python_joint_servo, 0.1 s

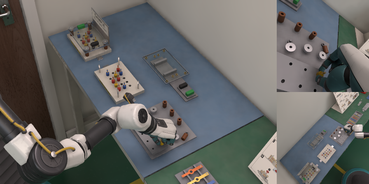R joints -17 52 89 21 -46 54, 361 -580 37, 0 0 -100, 79 -62 0, 1, tips 15 35 124, 16 58 125, 7 44 72, -10 40 63, -21 39 57. Torso joints 447. Base. Camera -352 -929 1145, 58 36 -74, 52 -85 -1
arm.servo_j([-0.297, 0.905, 1.549, 0.373, -0.796, 0.938])
arm.gripper.move(0.001)
arm.move_thumb(0.015, 0.035, 0.124)
arm.move_index(0.016, 0.058, 0.125)
arm.move_middle(0.007, 0.044, 0.072)
arm.move_ring(-0.010, 0.040, 0.063)
arm.move_little(-0.021, 0.039, 0.057)
torso.move(0.447)
base.move(0.000, 0.000, 0.000)

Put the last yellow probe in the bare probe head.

arm.servo_j([-0.364, 1.012, 1.643, 0.408, -0.824, 1.039])
arm.gripper.move(0.000)
arm.move_thumb(0.016, 0.046, 0.120)
arm.move_index(0.017, 0.047, 0.121)
arm.move_middle(0.007, 0.044, 0.069)
arm.move_ring(-0.010, 0.040, 0.061)
arm.move_little(-0.020, 0.039, 0.055)
